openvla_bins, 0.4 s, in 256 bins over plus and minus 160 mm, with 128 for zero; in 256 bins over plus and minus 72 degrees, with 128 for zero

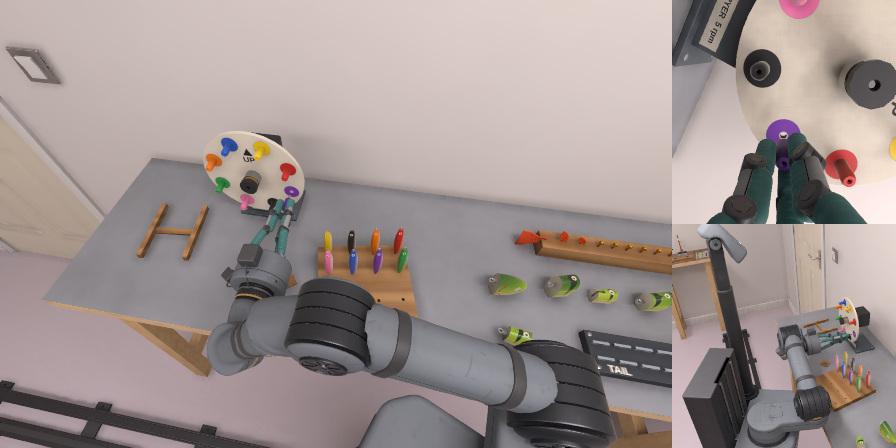R -108 -36 704, 17 -78 60, -93 -32 -16, 12. Base. Camera 668, 0 -61 -79

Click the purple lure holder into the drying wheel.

128 128 129 128 128 128 0 128 128 128
